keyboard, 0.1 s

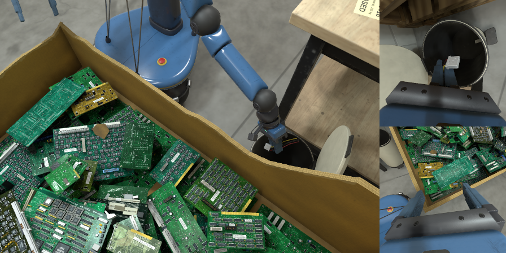R -509 715 771, 20 71 -68, -81 -27 -52, 94. L 287 1053 436, 32 86 -39, -44 50 75, 7. Camera 1484, -3 89 45, 100 3 0

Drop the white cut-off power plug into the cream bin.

L> d1 f2 z24
